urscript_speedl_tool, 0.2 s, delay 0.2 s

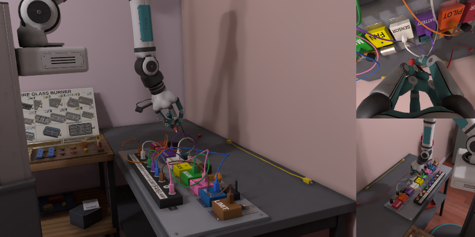R -23 269 1244, 36 90 22, 66 -42 62, 13, tips 0 11 131, 13 -7 146, -14 -19 85, -8 6 144, 15 8 111. Base. Camera 445, -1 19 98, 100 4 0

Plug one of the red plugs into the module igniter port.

speedl(in_tool([0.079, -0.204, -0.031, -0.46, 0.61, 0.49]), a=5)
rq_move(230)
set_thumb([0.000, 0.000, 0.000])
set_index([0.000, 0.000, 0.000])
set_middle([0.000, 0.000, 0.000])
set_ring([0.000, 0.000, 0.000])
set_little([0.000, 0.000, 0.000])
set_base([0.000, 0.000, 0.00])
